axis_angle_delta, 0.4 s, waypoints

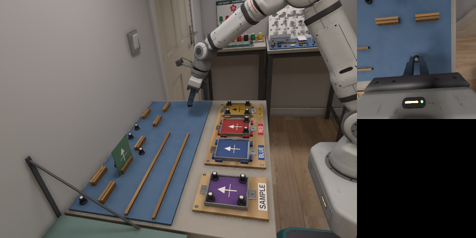R 607 -236 67, 36 -3 -93, -5 -100 1, 13. Base. Camera 403 676 506, 25 -84 -48, -97 -21 -13

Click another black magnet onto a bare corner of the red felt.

position: -11.0 6.3 0.0; rotation: 0.41 0.91 0.08 0.5; gripper: 0.0
base: 0.0 0.0 0.0
